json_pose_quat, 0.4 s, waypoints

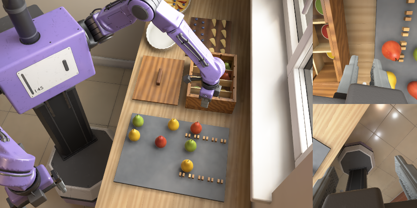R 553 -207 399, 0 0 -100, 0 -100 0, 94. L 465 476 144, 0 1 -100, 52 -85 -1, 23. Base. Camera 929 -111 1205, -45 33 -83, 60 80 -1
{"right": {"position": [0.553, -0.207, 0.399], "rotation": [0.001, 1.000, 0.000, 0.000], "gripper": 0.094}, "left": {"position": [0.465, 0.476, 0.144], "rotation": [0.004, -0.962, -0.272, 0.000], "gripper": 0.023}, "base": [0.000, 0.000, 0.000]}

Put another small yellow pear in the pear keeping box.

{"right": {"rotation": [0.000, 1.000, 0.000, 0.000]}, "left": {"position": [0.563, 0.332, 0.139], "rotation": [0.002, -0.996, -0.092, 0.000]}}
